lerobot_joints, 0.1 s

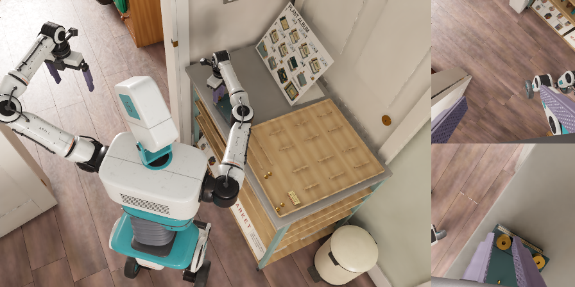R joints 92 1 -90 35 -90 91 -34, 622 -81 56, 0 0 -100, 92 -38 0, 32. L joints 10 134 5 98 136 -98 9, 324 432 313, 0 0 -100, 0 -100 0, 128. Torso joints 313. Base. Camera -485 -298 1476, 51 10 -85, 26 -97 4
{"right_j1.pos": 91.6, "right_j2.pos": 1.4, "right_j3.pos": -89.7, "right_j4.pos": 34.9, "right_j5.pos": -89.5, "right_j6.pos": 91.5, "right_j7.pos": -34.0, "right_grip.pos": 25, "left_j1.pos": 10.4, "left_j2.pos": 133.8, "left_j3.pos": 4.7, "left_j4.pos": 97.7, "left_j5.pos": 135.5, "left_j6.pos": -98.4, "left_j7.pos": 8.9, "left_grip.pos": 100, "t1.pos": 313.3, "forward.pos": 0.0, "left.pos": 0.0, "turn_left.pos": 0.0}

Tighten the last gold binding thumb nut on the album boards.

{"right_j1.pos": 91.8, "right_j2.pos": 1.3, "right_j3.pos": -89.7, "right_j4.pos": 34.5, "right_j5.pos": -89.4, "right_j6.pos": 91.7, "right_j7.pos": -34.2, "right_grip.pos": 25, "left_j1.pos": 10.4, "left_j2.pos": 133.8, "left_j3.pos": 4.7, "left_j4.pos": 97.7, "left_j5.pos": 135.6, "left_j6.pos": -98.4, "left_j7.pos": 8.9, "left_grip.pos": 100, "t1.pos": 313.3, "forward.pos": 0.0, "left.pos": 0.1, "turn_left.pos": 0.0}
